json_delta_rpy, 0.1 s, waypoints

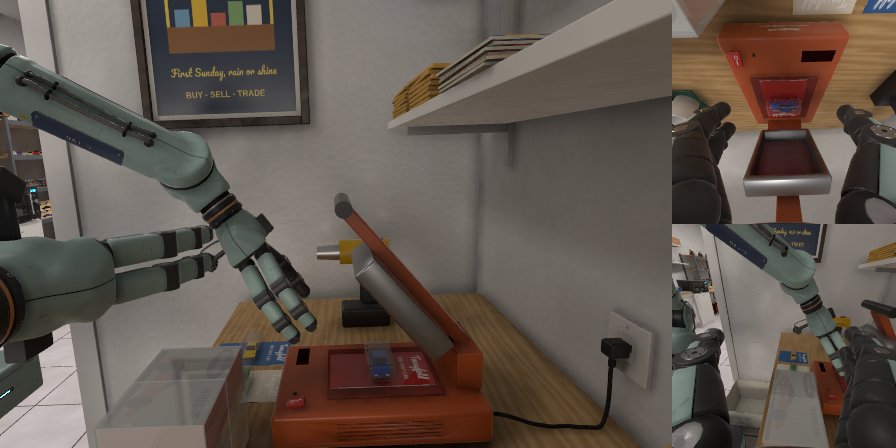R 538 -73 330, -7 100 -7, 100 7 -1, 152, tips 0 -92 177, 15 90 178, -15 90 178. L 709 136 187, 58 2 -82, -4 100 -1, 141, tips 0 83 177, 15 -80 178, -15 -81 178. Camera 772 -489 427, 0 98 -17, 100 -1 -4

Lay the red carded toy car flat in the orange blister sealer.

{"right": {"position": {"x": 0.0, "y": 0.2, "z": 0.3}, "rotation": {"roll": 0.0, "pitch": 0.0, "yaw": -0.1}}, "left": {"position": {"x": -11.4, "y": 0.4, "z": 8.8}, "rotation": {"roll": 0.1, "pitch": 0.4, "yaw": 0.3}, "thumb": {"thumb_x": 0.0, "thumb_y": -0.4, "thumb_z": 0.0}, "index": {"index_x": 0.0, "index_y": 0.3, "index_z": 0.0}, "middle": {"middle_x": 0.0, "middle_y": 0.6, "middle_z": 0.0}}}
